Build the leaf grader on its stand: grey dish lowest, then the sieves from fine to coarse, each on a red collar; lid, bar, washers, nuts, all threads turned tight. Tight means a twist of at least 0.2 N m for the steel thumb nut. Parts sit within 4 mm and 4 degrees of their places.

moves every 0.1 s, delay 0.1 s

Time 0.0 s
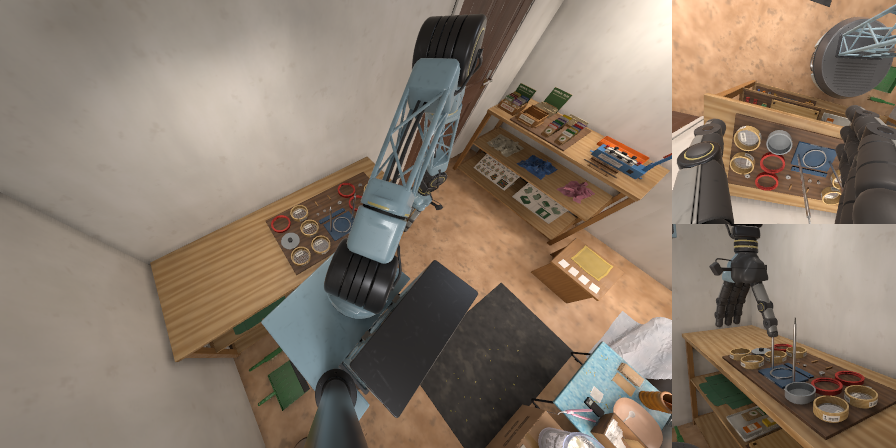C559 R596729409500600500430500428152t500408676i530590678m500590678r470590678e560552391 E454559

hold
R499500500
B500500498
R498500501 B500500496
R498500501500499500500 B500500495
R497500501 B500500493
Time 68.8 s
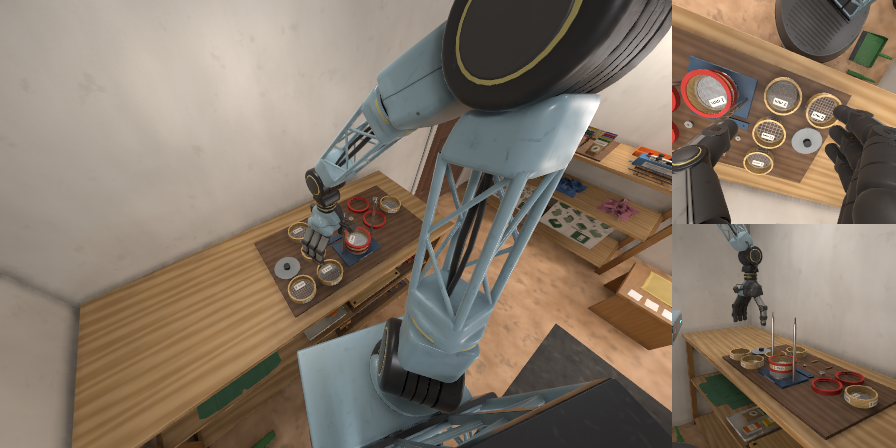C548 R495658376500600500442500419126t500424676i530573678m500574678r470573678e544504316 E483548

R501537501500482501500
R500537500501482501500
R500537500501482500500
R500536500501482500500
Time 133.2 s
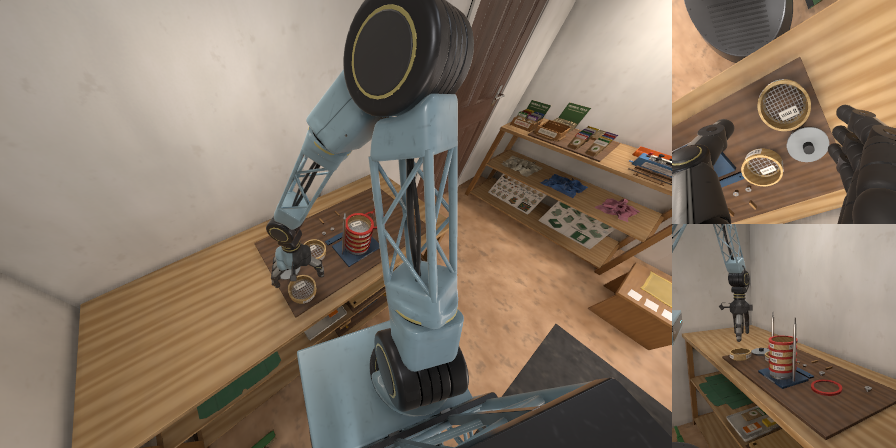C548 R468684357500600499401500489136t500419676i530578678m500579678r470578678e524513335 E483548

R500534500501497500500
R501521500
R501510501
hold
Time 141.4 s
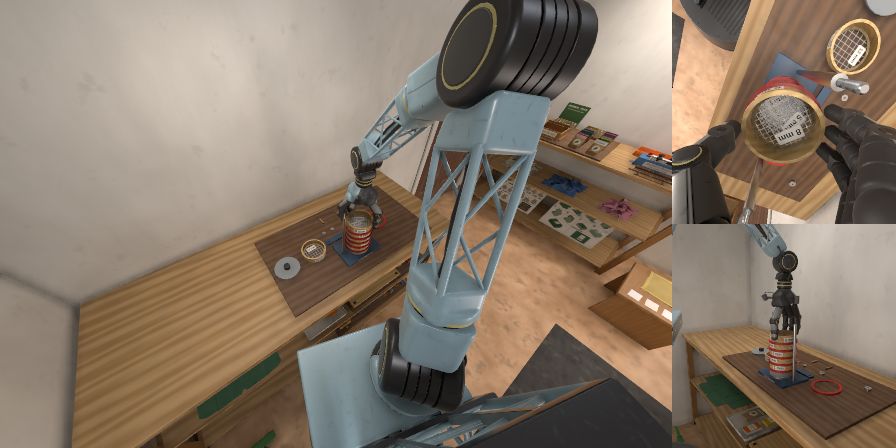C548 R526663414500600500412500548114t500429676i530561678m500567678r470559678e552512335 E483548

R510452516m500501500
R514456524t500501500
R519465534
R523475540e513509517
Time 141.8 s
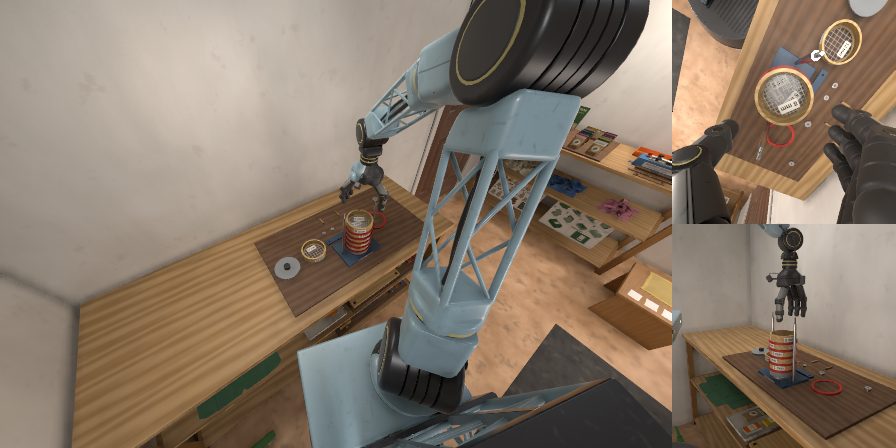C548 R530642421500600500412500548123t500426676i530571678m500572678r470571678e553508327 E483548

R526486544e516514527
R527495546e516518532
R526506546
R525516544
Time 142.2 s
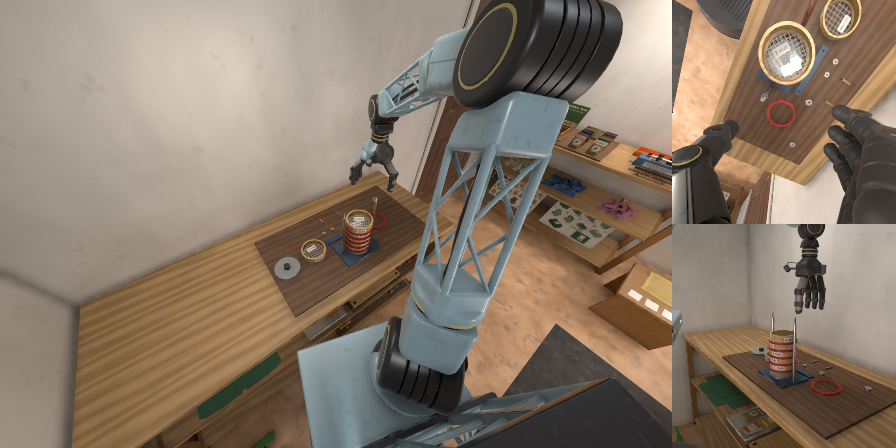C548 R540634439500600500412500548123t500426676i530571678m500572678r470572678e558514337 E483548

R522529538
R517540530
R511548519
R506552511
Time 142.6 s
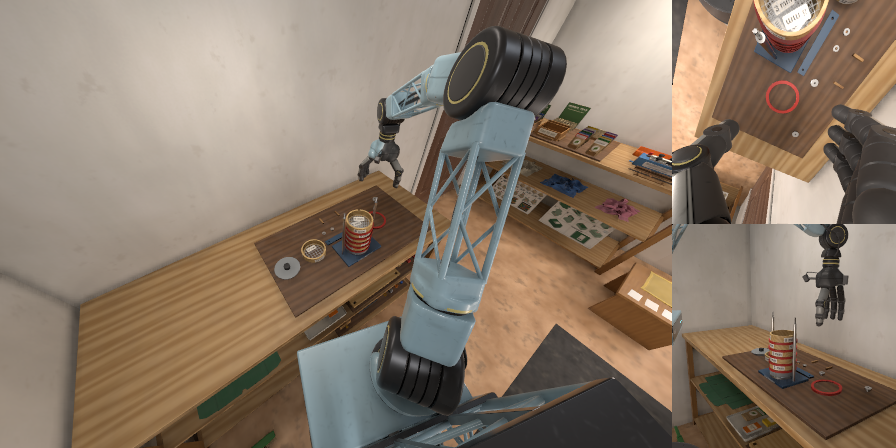C548 R549645455500600499412500548123t500426676i530571678m500572678r470572678e564525353 E483548

R502554505
R500555502
R500555500
R500554499
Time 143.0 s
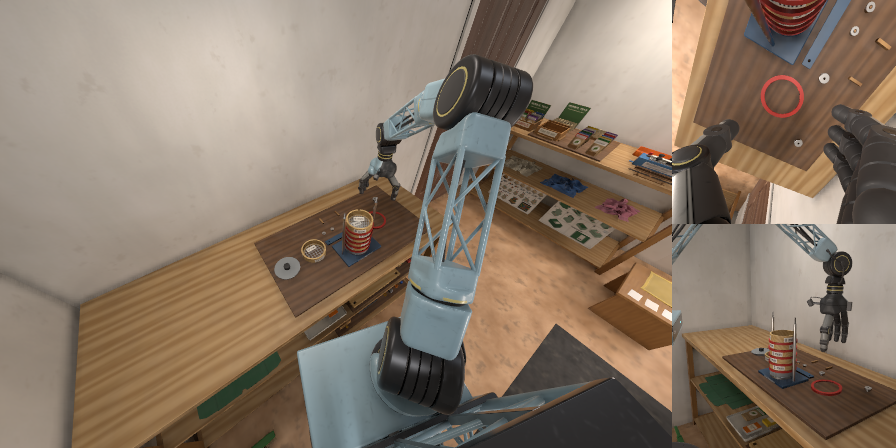C548 R551665459500600499412500548123t500426676i530571678m500572678r470572678e566535364 E483548

R500552499
R499547499
R500536499
R500524499
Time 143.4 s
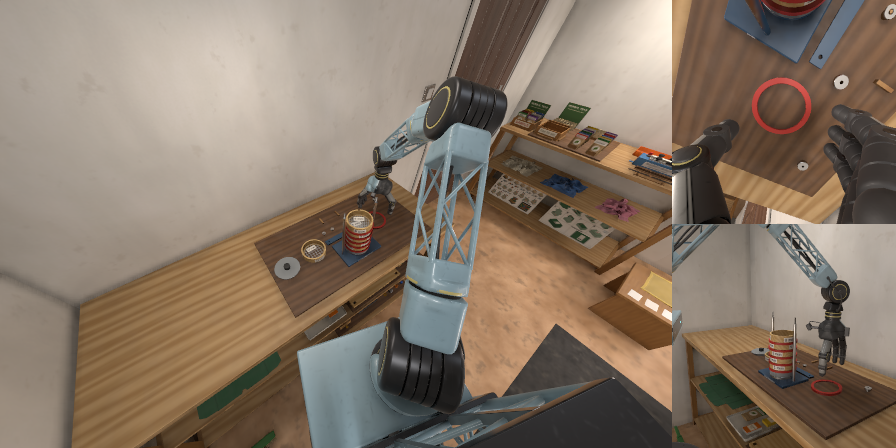C548 R551691459500600499412500548123t500426676i530571678m500572678r470572678e566545374 E483548

R500511499
hold
R500499500
hold
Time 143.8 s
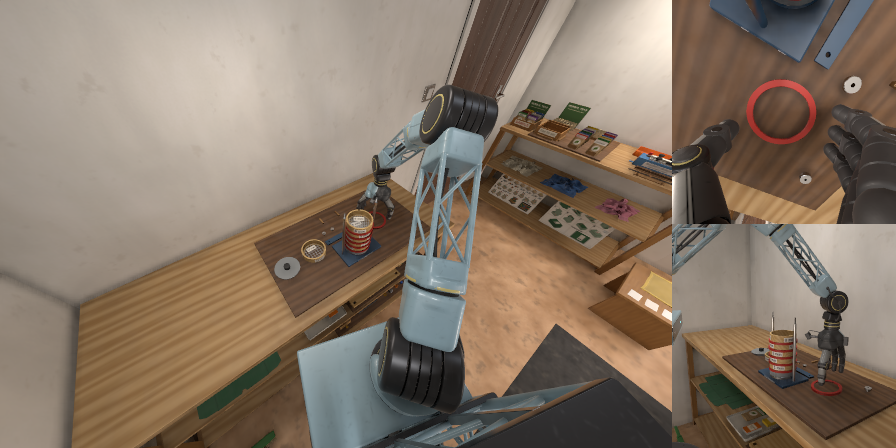C548 R551697458500600500412500548123t500426676i530571678m500572678r470572678e566548376 E483548

R500501500t500502500i500499500m500498500r500499500
R500507500t500505500i500495500m500495500r500496500
R500513500501500501500t500509500i500492500m500492500r500492500
R500516500t500511500i500489500m500490500r500490500
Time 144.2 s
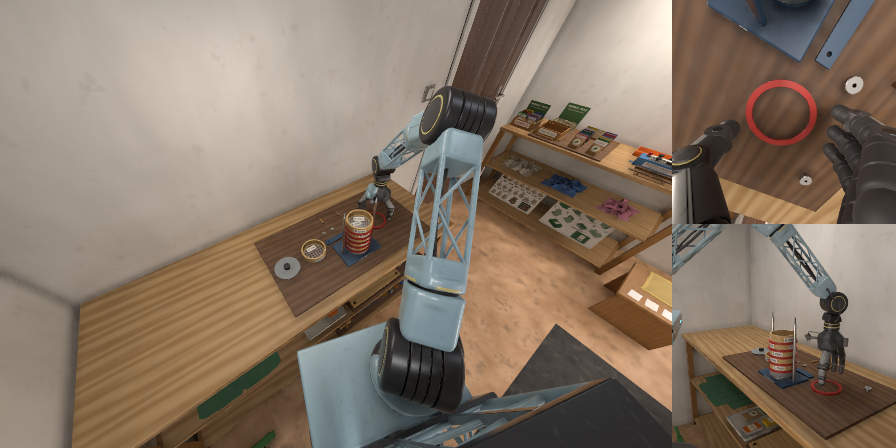C548 R551699459500600500412500548117t500429676i530569678m500569678r470569678e566549377 E483548

R501515499t500499500i500499500m500499500r500501500
R500512499t500501500i500499500m500499500r500501500
R500510500t500496500i500498500m500498500r500498500e505506503
R500507500t500502500i500495500m500495500r500496500e505505503
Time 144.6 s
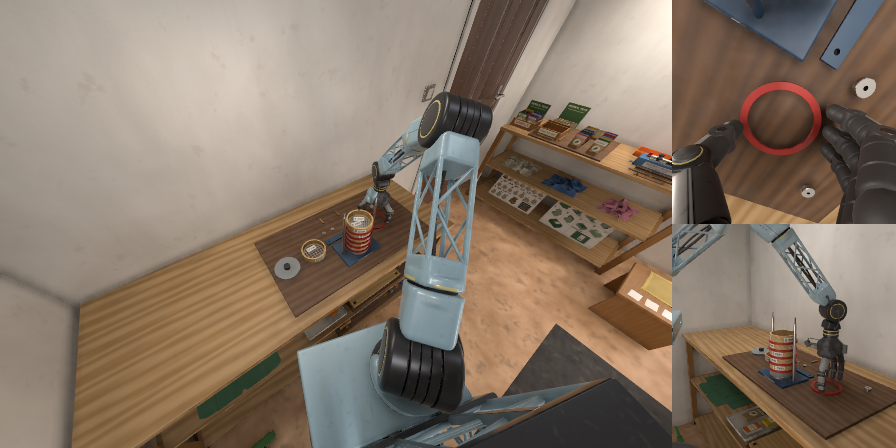C548 R551705458499600501412499548109t500433676i530564678m500564678r470566678e567552379 E483548

R500505500t500505500r500496500e502503502
R499503500t500506500m500497500r500496500e500501501
Re500501500
Rt500501500m500499500r500501500
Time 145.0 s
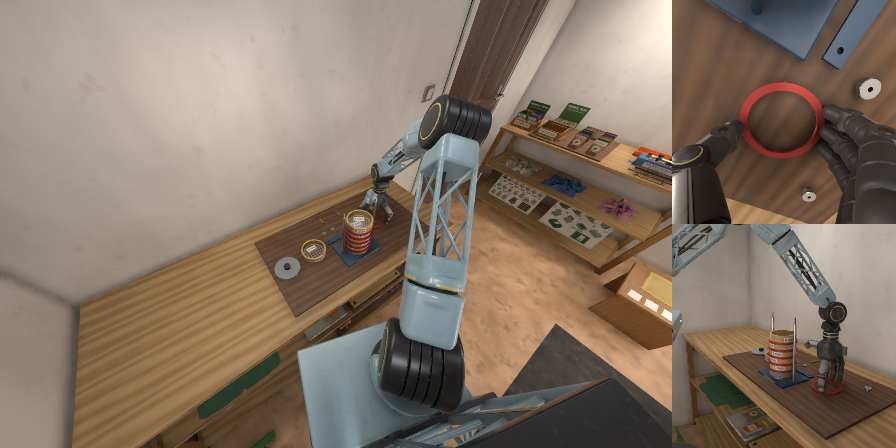C548 R551707459499600501412499548104t500434676i530559678m500561678r470561678e568554380 E483548

Rt500504500i500498500m500497500r500499500
Rt500508500i500495500m500494500r500497500
Rt500515500i500492500m500491500r500493500
R500501500t500521500i500489500m500487500r500490500
R500502500500500501500t500520500i500490500m500488501r500491500
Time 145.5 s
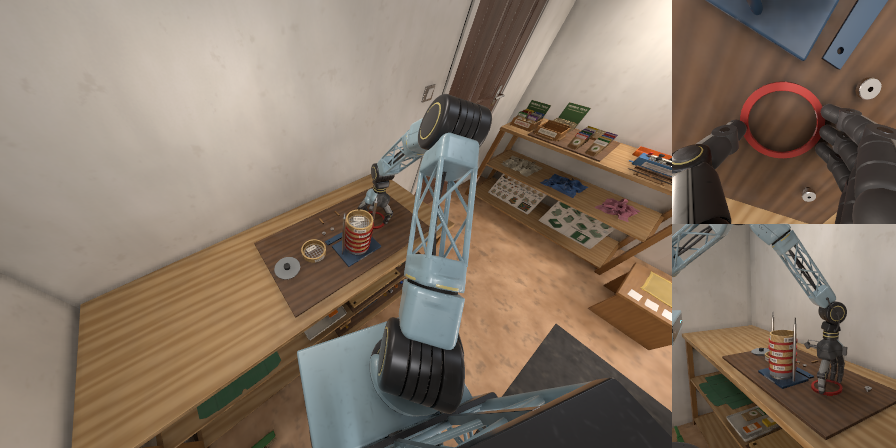C548 R551707459499600501412499548098t500438676i530556678m500559678r470558678e568554380 E483548

Ri500491499m500489500r500493499
Rt500515499r500496500
hold
R500501499
R500494499
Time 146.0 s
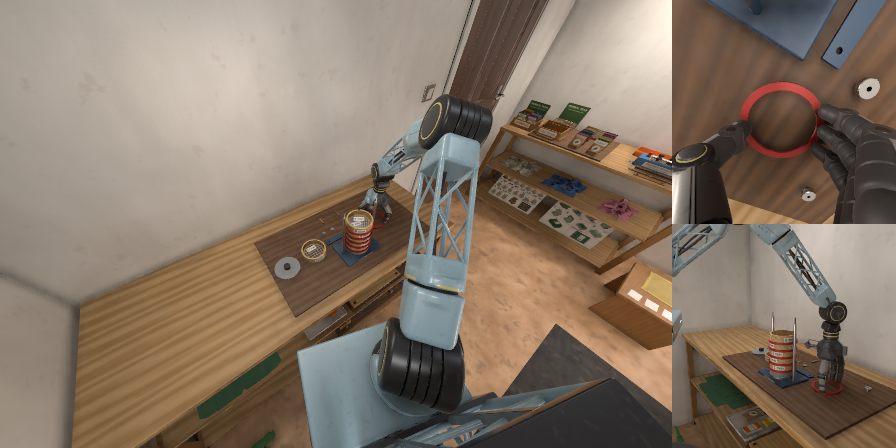C548 R551707459499600501412499548090t500443676i530553678m500557678r470552678e568554380 E483548

R500484500
R500470500
R500460500
R500453500
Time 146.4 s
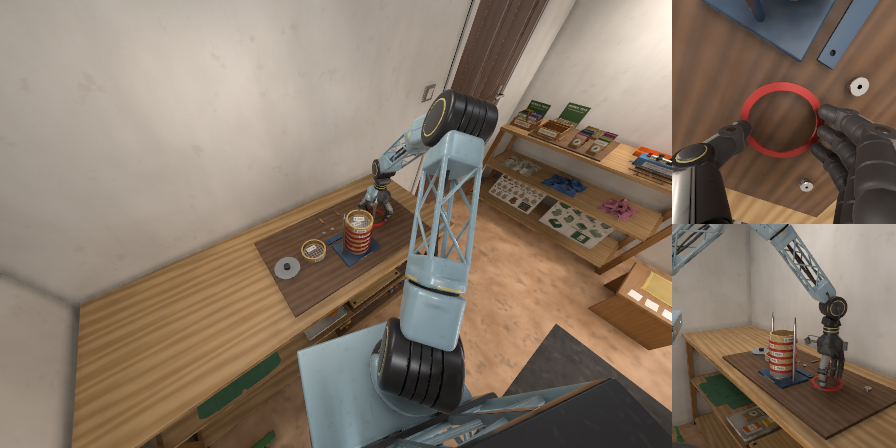C548 R551702458498600501412498548090t500443676i530553678m500557678r470552678e568550377 E483548

R500449500
R500447500
R500446500
R500447500
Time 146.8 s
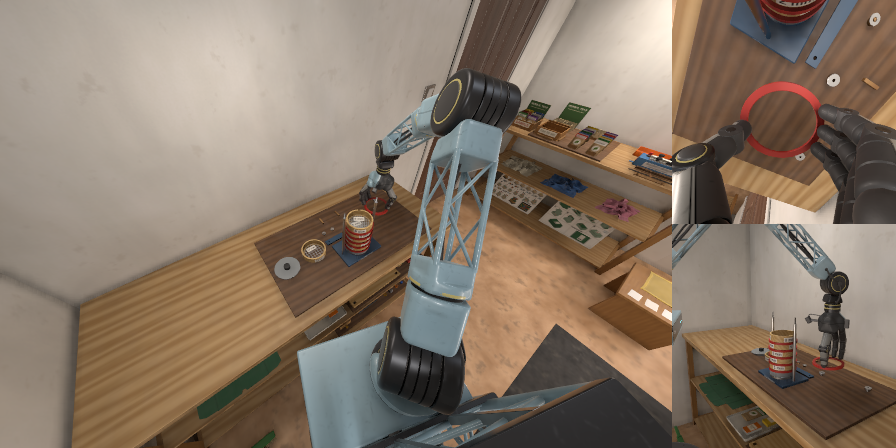C548 R551678458498600501412498548090t500443676i530553678m500557678r470552678e568538367 E483548

R499447500
R499447499
R499448497
R494451490
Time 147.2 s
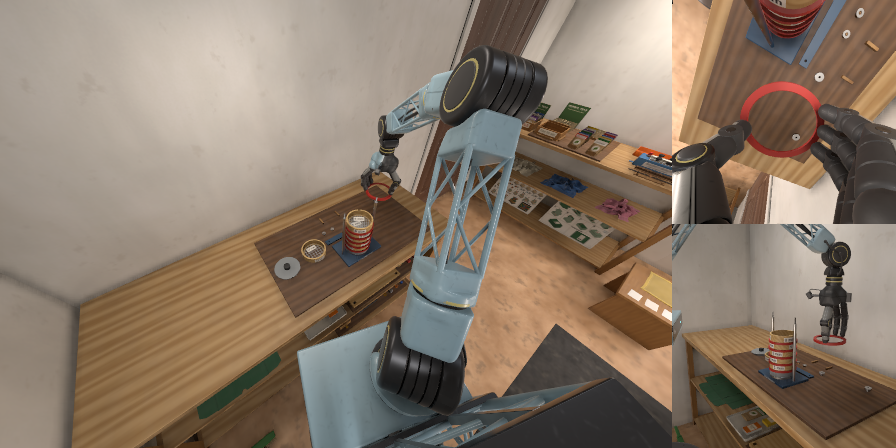C548 R551655458499600501412498548090t500443676i530553678m500557678r470552678e566529358 E483548

R488455482
R482465471
R478475462
R475482458
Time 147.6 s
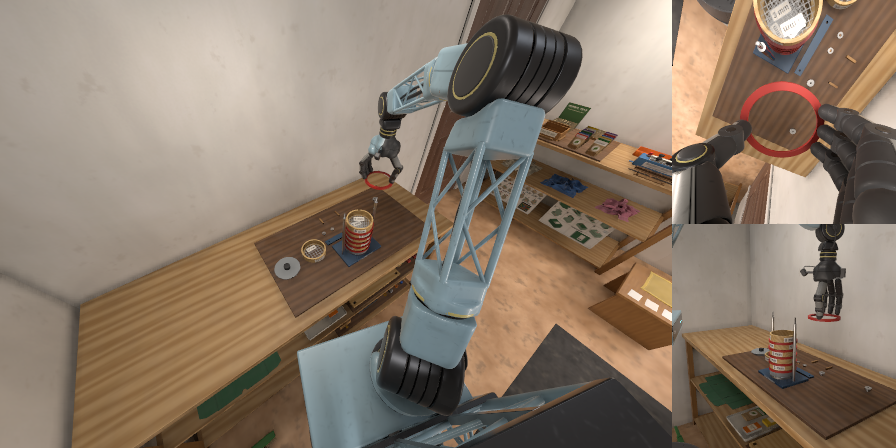C548 R547637452498600501412498548090t500443676i530553678m500557678r470552678e562519345 E483548

R473486456499500499500
R473488456
R474489456
R475497458
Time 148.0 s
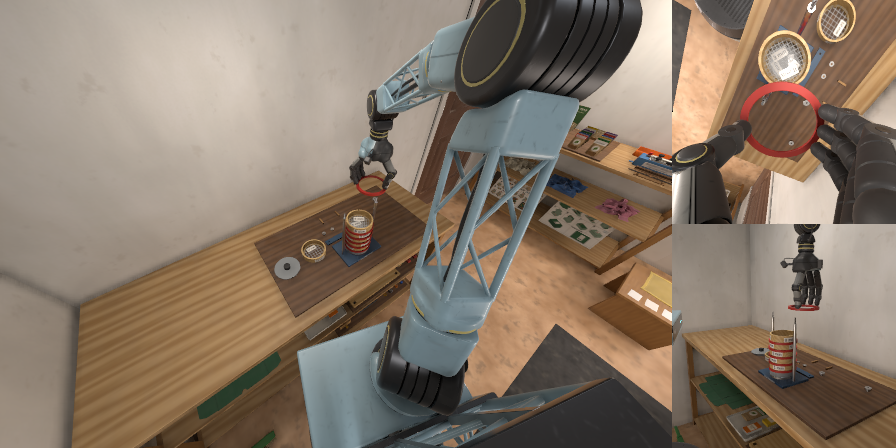C548 R535629432500600501412499548090t500443676i530553678m500557678r470552678e555509329 E483548

R477509463
R484528475498500500500
R492542486e504505515
R497547495e507509524
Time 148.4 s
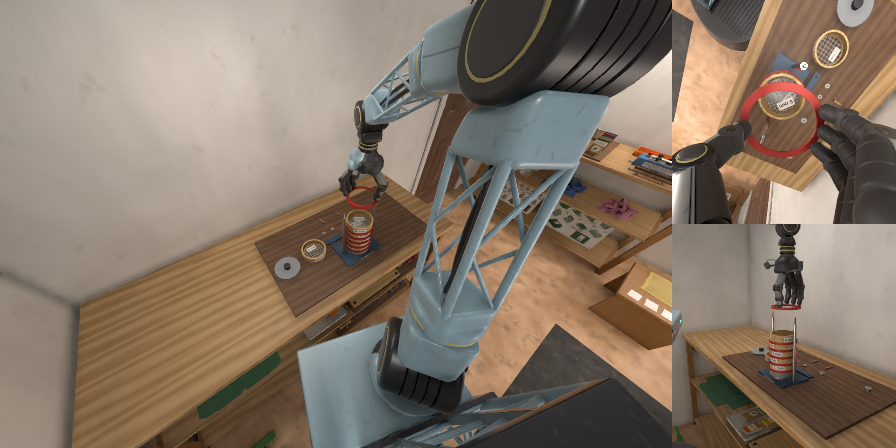C548 R526633416500600501412500548090t500443676i530553678m500557678r470552678e550505320 E483548

R499544498e506511525
R499533499e504509520
R500521500e503506513
R501510500
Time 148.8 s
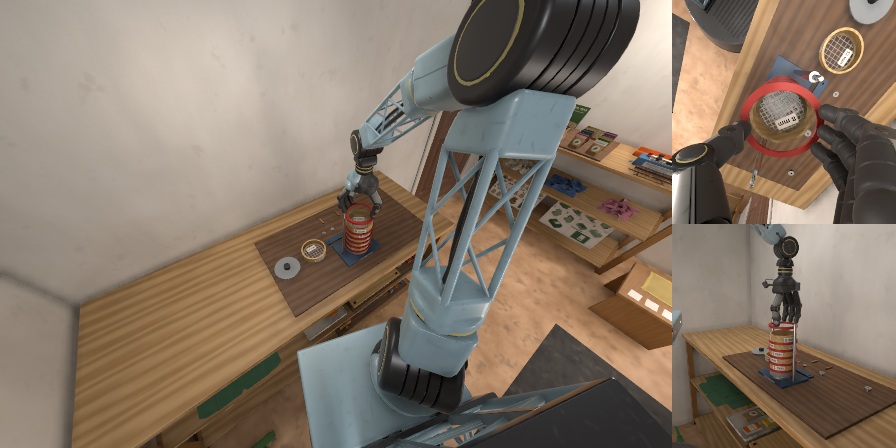C548 R525652414500600499412500548090t500443676i530553678m500557678r470552678e553509329 E483548

hold
R500500500
hold
R500500500
R501503500501500500500
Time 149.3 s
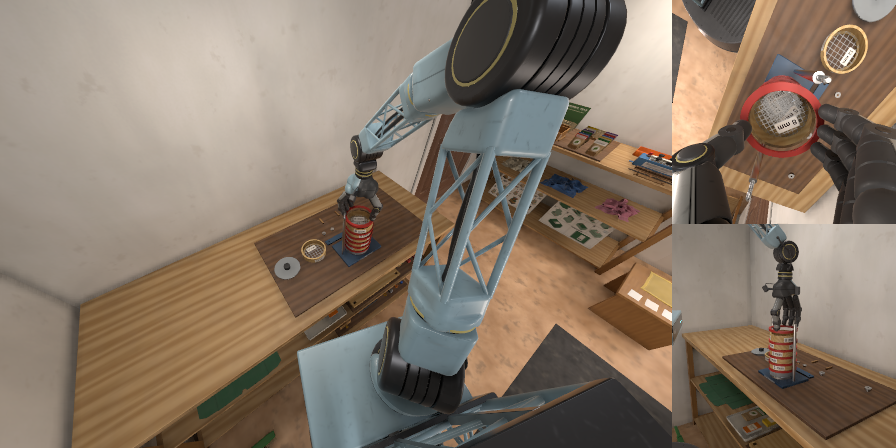C548 R525654414500600500412500548090t500443676i530553678m500557678r470552678e553510331 E483548

R502506499
R502508499
R501507500
R501505500
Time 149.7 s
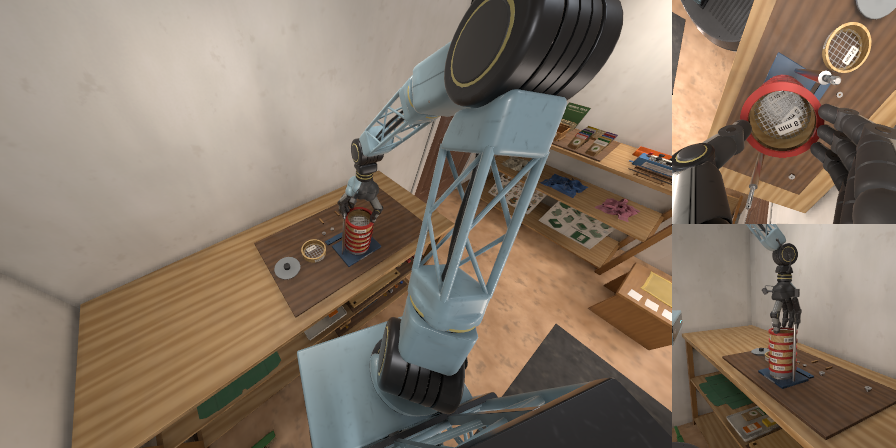C548 R526657414500600501412500548090t500443676i530553678m500557678r470552678e553510332 E483548

R501503499
R500502499
hold
hold
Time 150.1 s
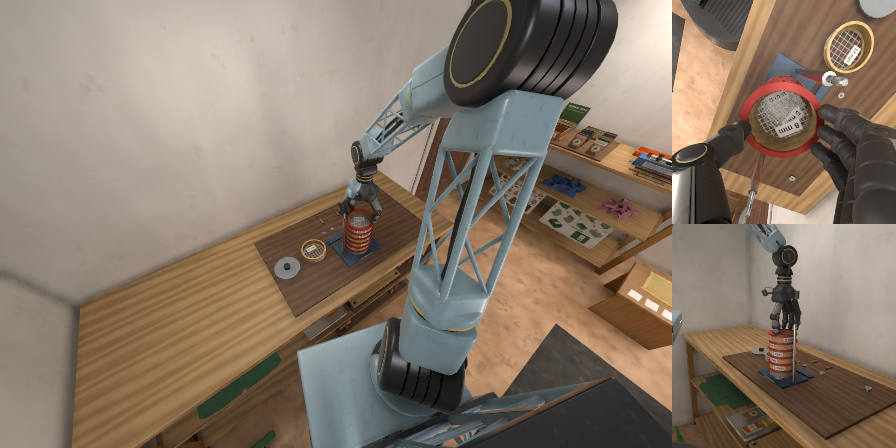C548 R526658414500600501412500548090t500443676i530553678m500557678r470552678e553511333 E483548

hold
R500499500t500512500i500494500m500491500r500499500
Rt500500501i500504501m500501501r500508501
R500499500t500486501i500514501m500512501r500517500
R501499500t500482500i500516500m500515500r500521500
Rt500480499i500516499m500514499r500515499
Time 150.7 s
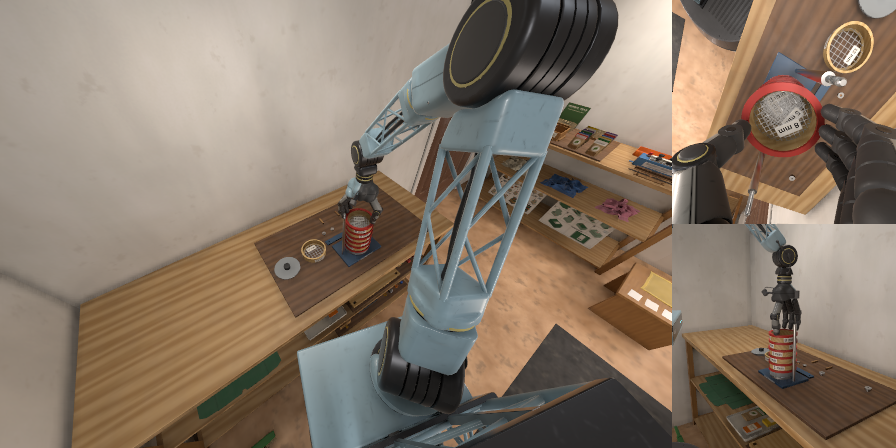C548 R526658414500600501412500548094t500442677i530557679m500559679r470558679e553511333 E483548

R500497500
R499489500t500494499
R497478499
R488466497t500500499
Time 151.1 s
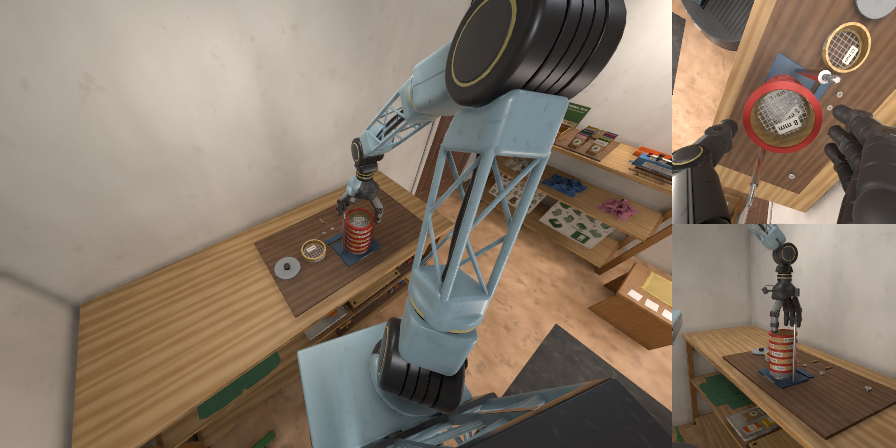C548 R526655414500600501412499548125t500424676i530573678m500573678r470573678e553510331 E483548

R478459496
R465462494
R456471492
R450481492
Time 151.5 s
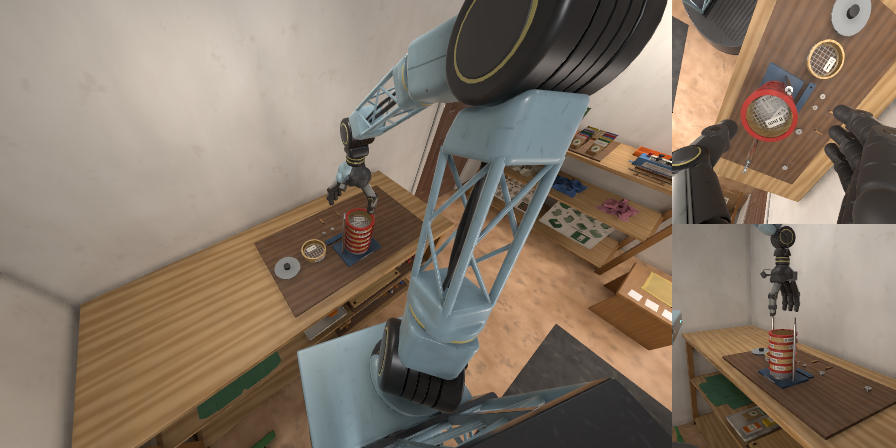C548 R514639412500600501412499548125t500425675i530573678m500573678r470573678e549506322 E483548

R448490491
R447499490
R447508491
R454523492
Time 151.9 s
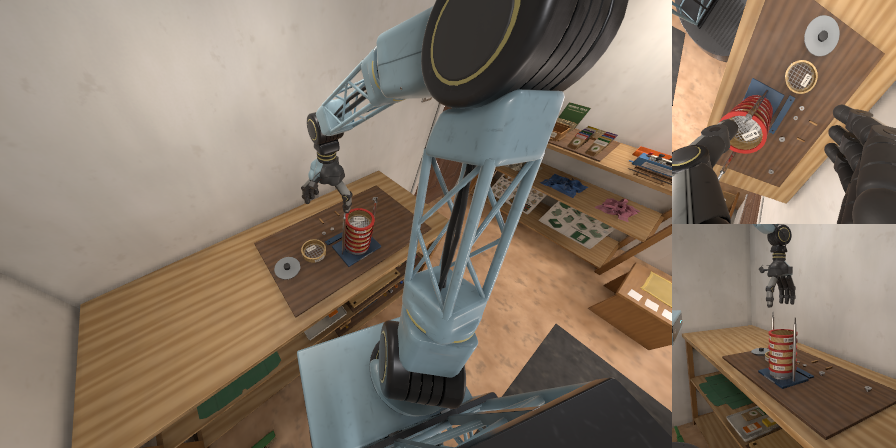C548 R492636408500600501412500548125t500424675i530573678m500573678r470573678e542506322 E483548

R463536493
R475546495e491516534
R485552497
R494555499
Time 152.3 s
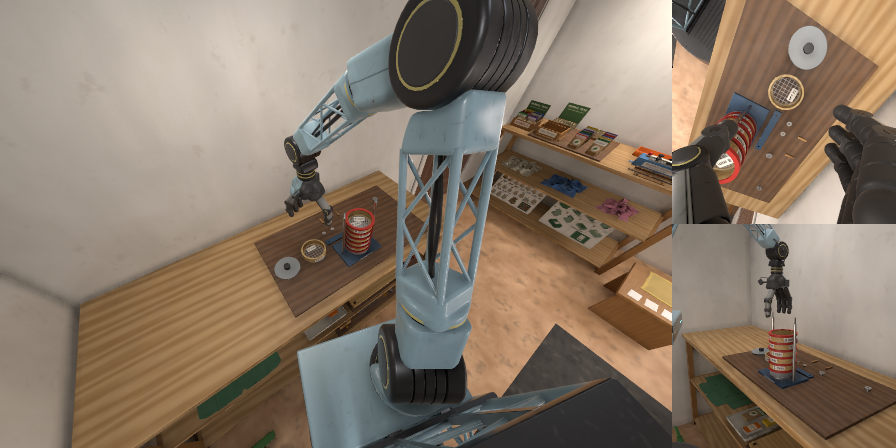C548 R478649405501600500412500548125t500424675i530573678m500573678r470573678e537511333 E483548

R498555500
R500555500500500500500
R501555500
R501553500
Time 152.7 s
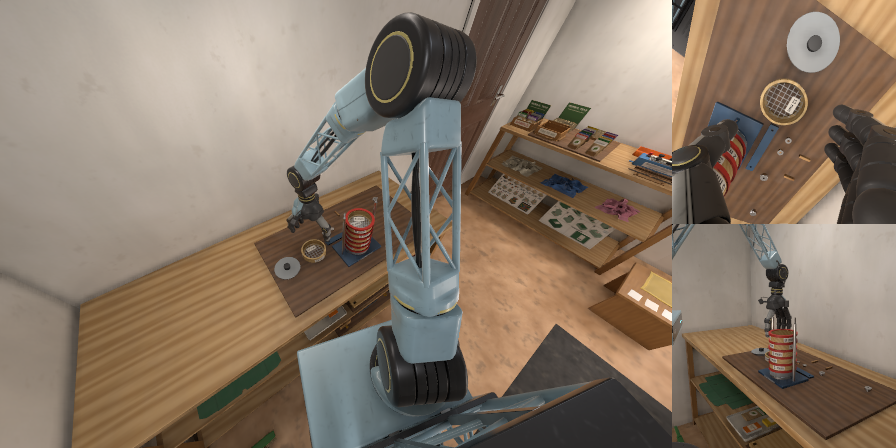C548 R476676405500600499413501548125t500424675i530573678m500573678r470573678e531520349 E483548

R501548500
R501537500
R501525499
R501511499
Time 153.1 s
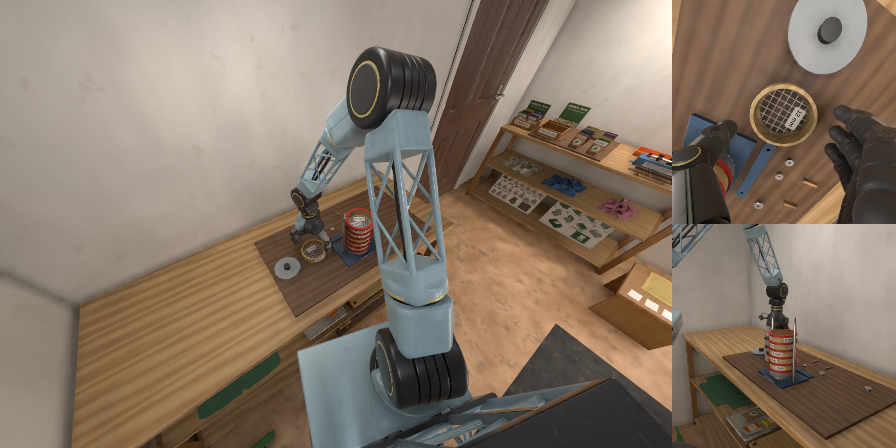C548 R476695405500600499412501548125t500424675i530573678m500573678r470573678e525530360 E483548

R500503500
hold
hold
R500506500
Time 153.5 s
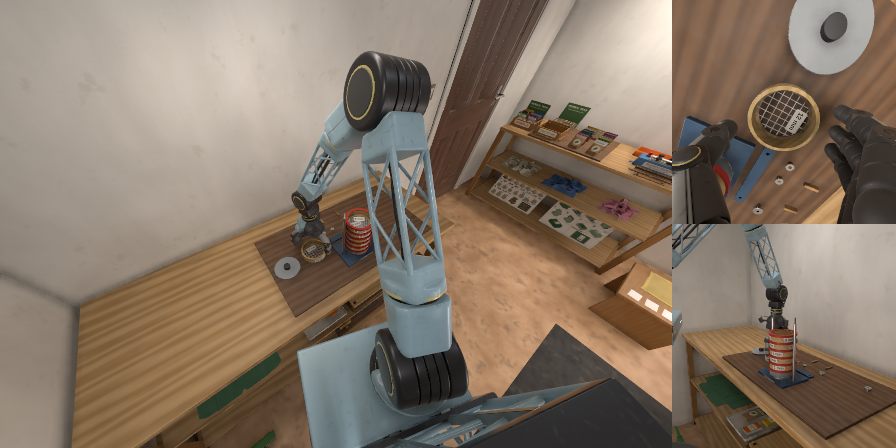C548 R476697405500600500412500548125t500424675i530573678m500573678r470573678e524532362 E483548

R500513500
R500517500
R501516500
R500512500
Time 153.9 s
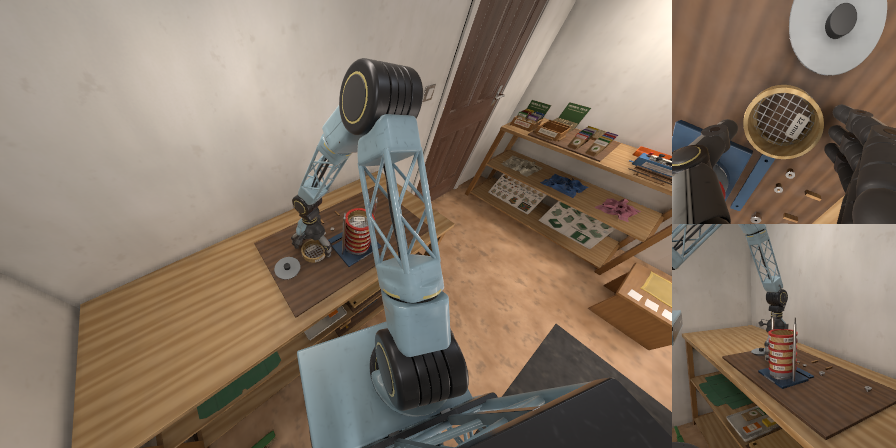C548 R476702405500600500412500548125t500424675i530573678m500573678r470573678e522534364 E483548

R500509500
hold
hold
hold
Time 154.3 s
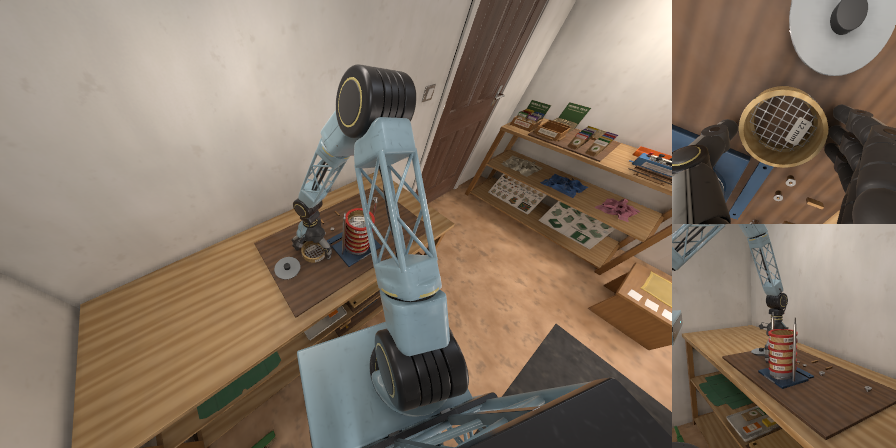C548 R476706405500600500413500548125t500424675i530573678m500573678r470573678e520537366 E483548

hold
Rt500502501i500498500m500498500r500499500
Rt500506501i500494500m500494500r500496500
Rt500509500i500491500m500491500r500492500
Rt500511500i500489500m500489500r500490500
Rt500509500i500489500m500489500r500489500
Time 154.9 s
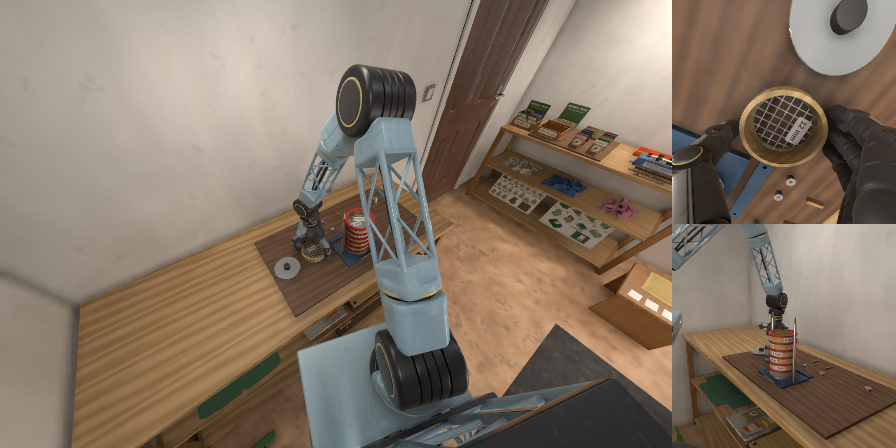C548 R476705405500600500412500548113t500430676i530566678m500567678r470568678e520537366 E483548

Rt500504500i500489500m500497500r500489500
Rt500494500i500494500m500500501r500495500
Ri500495500r500495500
Rt500501500i500499500m500498500r500500499
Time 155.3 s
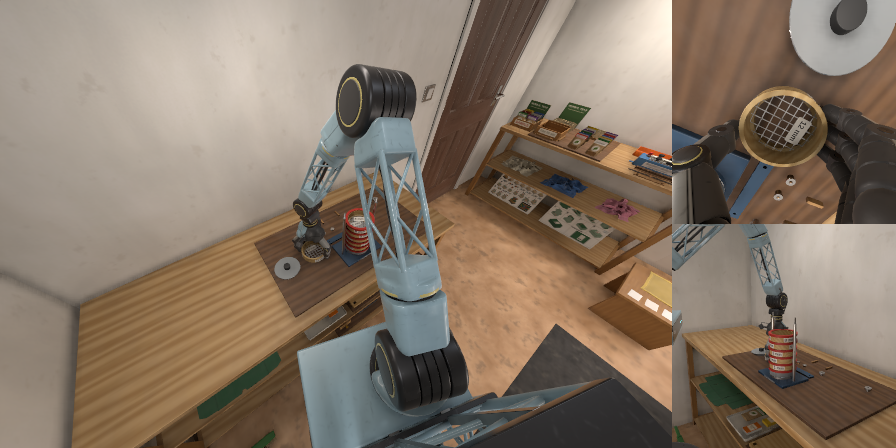C548 R476705405500600500412500548111t500431676i530557678m500564678r470557678e520537366 E483548

Rt500507500i500498500m500496500r500498500
Rt500512501i500496500m500493500r500496500
Rt500511501i500494500
R500499500t500511501i500493500m500492500r500495500
R500492500i500492500
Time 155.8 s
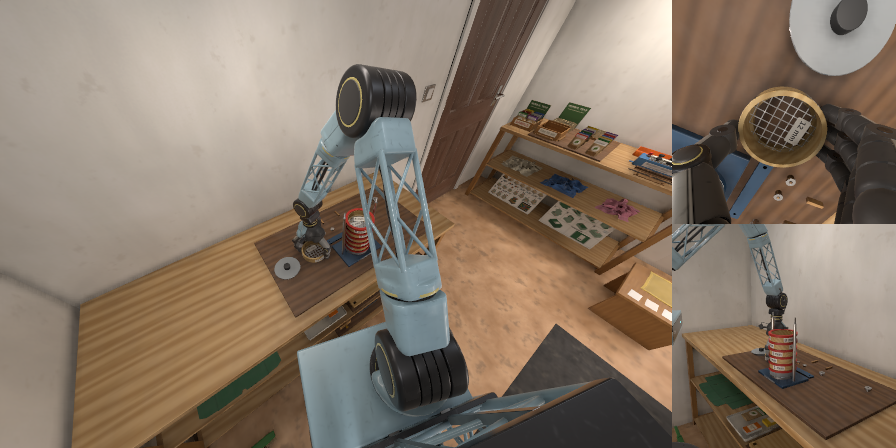C548 R476705405500600500412500548107t500433676i530556678m500563678r470555678e520537366 E483548

R500482500
R500468499i500493500
R500458499
R500450500e521475475
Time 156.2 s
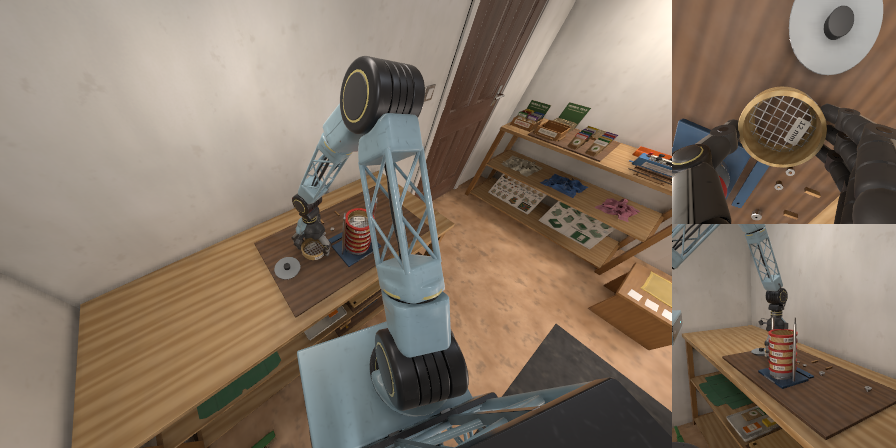C548 R476698404500600500413500548107t500432676i530555678m500562678r470554678e523532362 E483548

R500446500
R501445501
R500444500
R501445500
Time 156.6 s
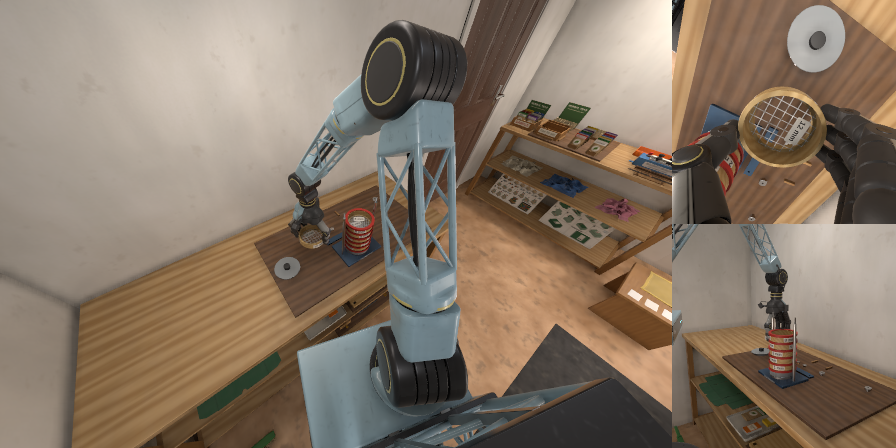C548 R476675405500600501412500548107t500432676i530555678m500562678r470554678e531521349 E483548

R504445501
R509446502
R515447503
R524451504
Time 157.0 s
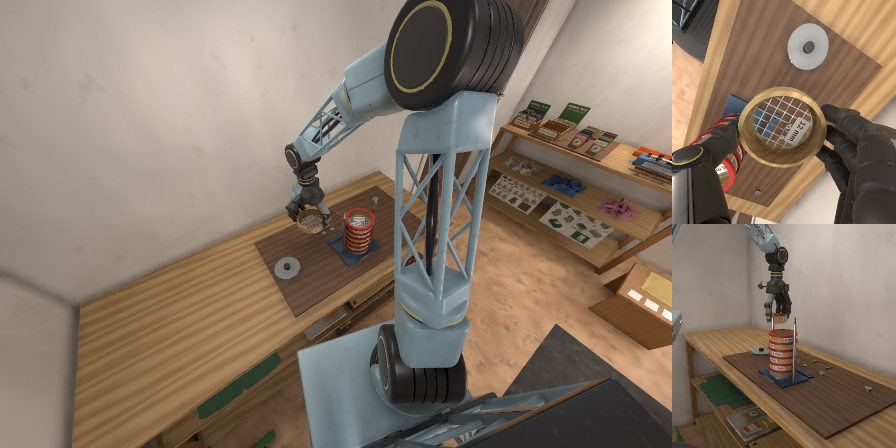C548 R477654405500600501412500548107t500432676i530555678m500562678r470554678e536511334 E483548

R531455506
R539462508
R544469509
R549477509
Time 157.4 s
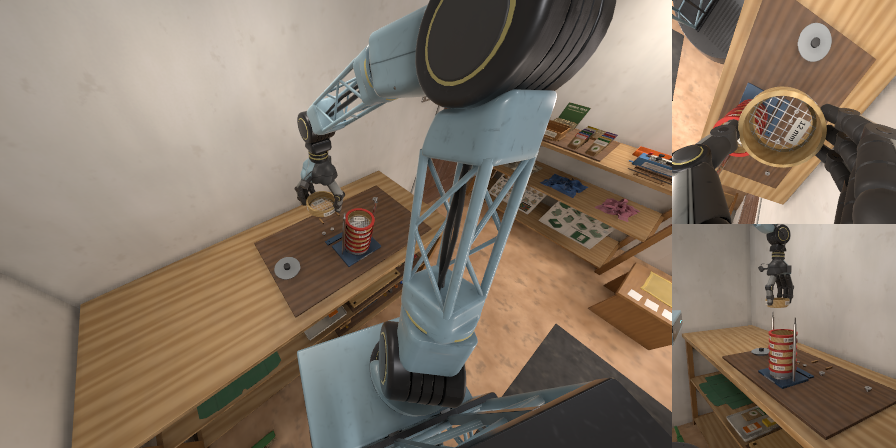C548 R491632407500600500412500548107t500432676i530555678m500562678r470554678e541505321 E483548

R551484509
R552497509
R549511509
R540529507e515505514
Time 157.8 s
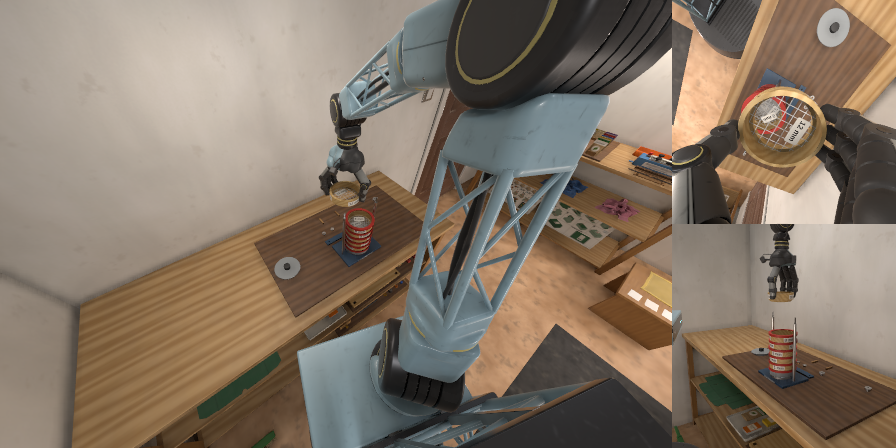C548 R512625411500600500412500548107t500432676i530555678m500562678r470554678e546503314 E483548

R528542505
R516548503
R506546502
R501535500
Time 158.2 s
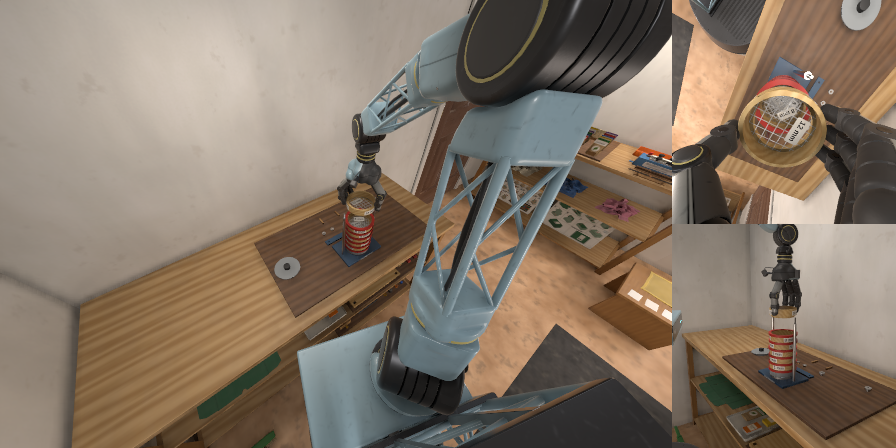C548 R526642414500600499413500548107t500432676i530555678m500562678r470554678e551506323 E483548

R500522500
R500510499
hold
hold
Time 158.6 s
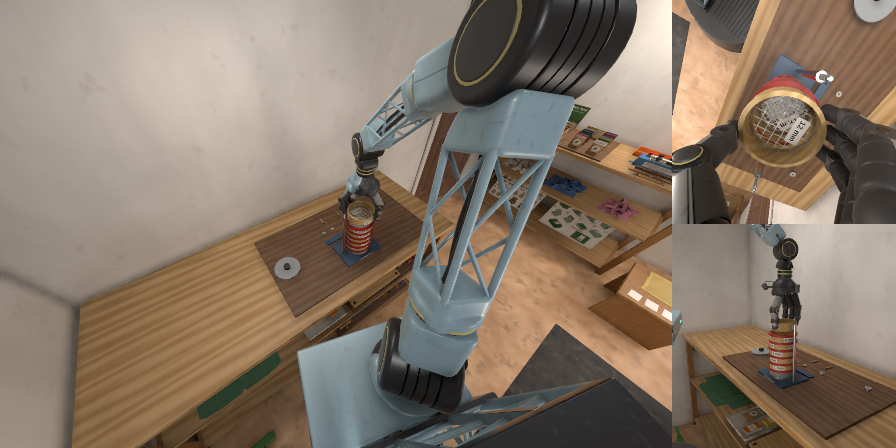C548 R526653414500600500412500548107t500432676i530555678m500562678r470554678e553509329 E483548

hold
R499504501
R498509501
R498511501
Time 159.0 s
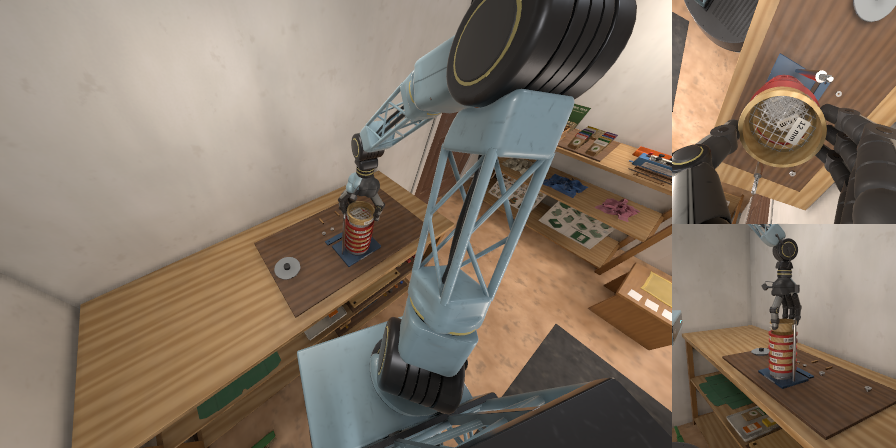C548 R526653414500600500412500548107t500432676i530555678m500562678r470554678e553509330 E483548

R500510500
R500508500
R500505500
hold
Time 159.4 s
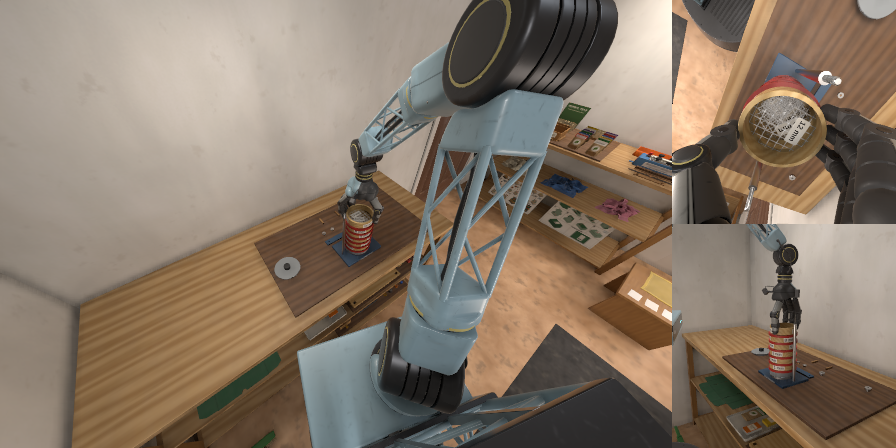C548 R526658414500600500412500548107t500432676i530555678m500562678r470554678e553511333 E483548

hold
R500502500t500505500i500497500m500496500r500498500
Rt500499500i500499500m500499500r500499500
Ri500501500m500501500r500501500
R501502499m500501500
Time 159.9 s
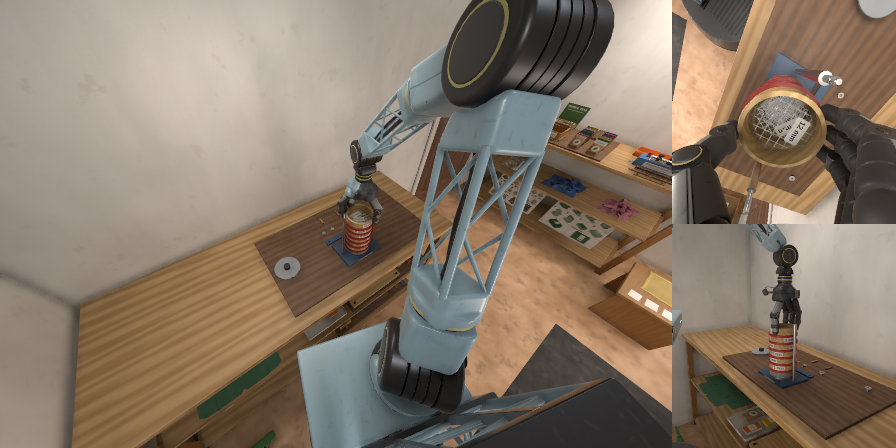C548 R525658414500600500412500548109t500431676i530555678m500563678r470554678e553511333 E483548

Rt500500501i500502500m500502500r500502500
R500499500t500499500r500502500
R499489500t500496500i500506500m500505500r500506500
R498477499t500495500i500512500m500508500r500512500
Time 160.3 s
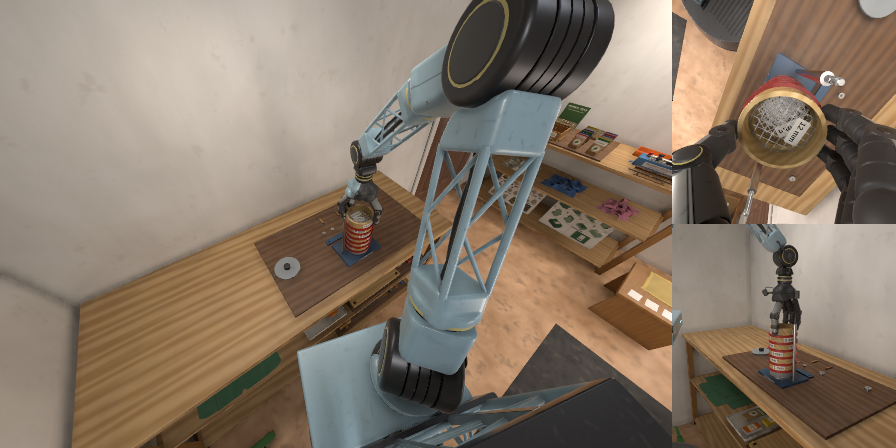C548 R526658414500600500412500548111t500430676i530557678m500564678r470556678e553511333 E483548

R494463497t500494500i500514500m500510500r500515500
R487454495t500497500m500506500
R474456490t500500499m500502500
R463466485t500501500m500499500
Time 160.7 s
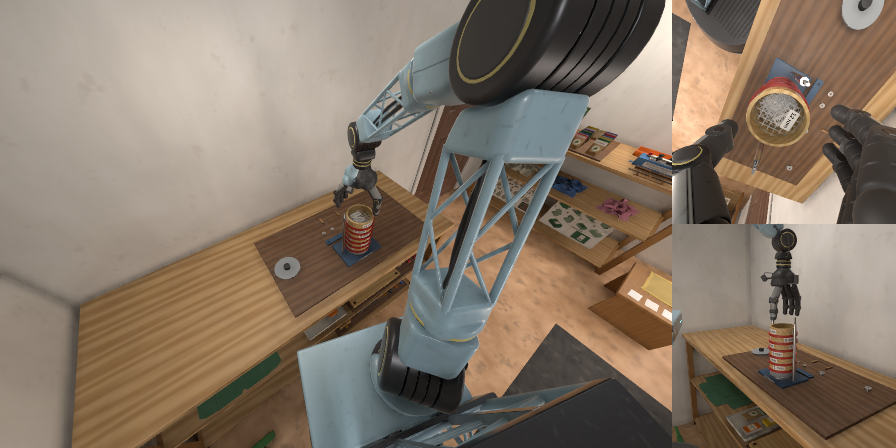C548 R521641412500600501412500548125t500425676i530571678m500573678r470570678e550507323 E483548

R455481483m500498500
R450494481
R448505480
R448510480
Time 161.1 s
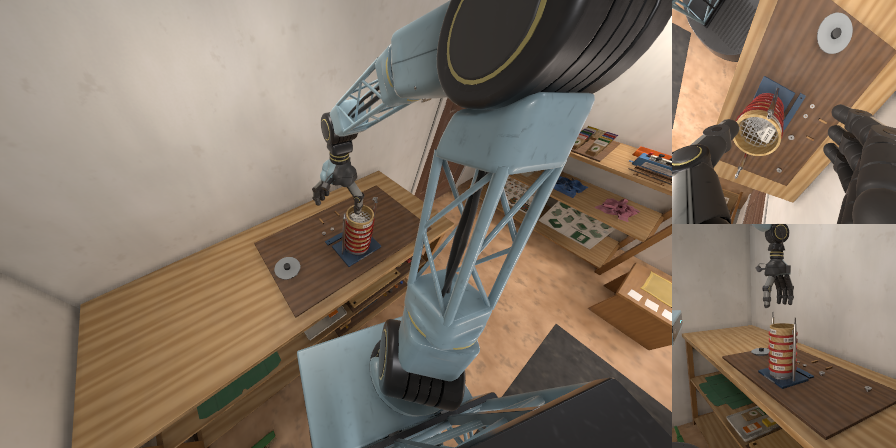C548 R502635404501600500413501548123t500426676i530571678m500572678r470571678e544504316 E483548

R449512480
R450513480e490504512
R450513480
R450515481
